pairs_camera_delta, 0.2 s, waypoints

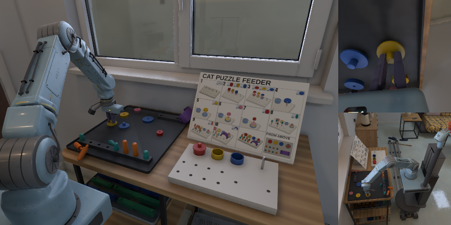R -296 38 1092, 3 90 44, -90 -16 40, 13. Base. Camera 532, -3 -90 -44

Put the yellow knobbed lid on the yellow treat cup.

position x=+0 y=-11 z=-6 grip=-13 | base forward=+0 left=+0 turn_left=+0.0
